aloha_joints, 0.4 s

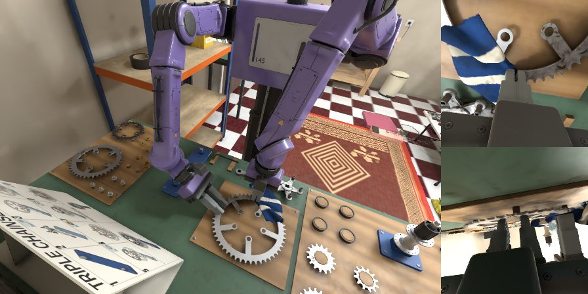R joints 101 -1 12 76 82 -55 50, 524 -10 31, -1 82 -57, -100 -2 0, 18. L joints 125 -18 15 104 0 -22 35, 431 74 28, 0 0 -100, 2 -100 0, 3. Torso joints 817. Base. Camera 840 99 546, -70 -28 -65, -43 90 8
[2.178, -0.306, 0.257, 1.815, 0.000, -0.383, 0.603, 0.03, 1.763, -0.017, 0.210, 1.318, 1.425, -0.963, 0.869, 0.19, 0.817, 0.000, 0.000, 0.000]

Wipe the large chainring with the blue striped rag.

[2.127, -0.377, 0.296, 1.650, 0.014, -0.504, 0.724, 0.05, 1.756, -0.024, 0.206, 1.310, 1.421, -0.960, 0.879, 0.19, 0.816, 0.000, 0.000, 0.000]
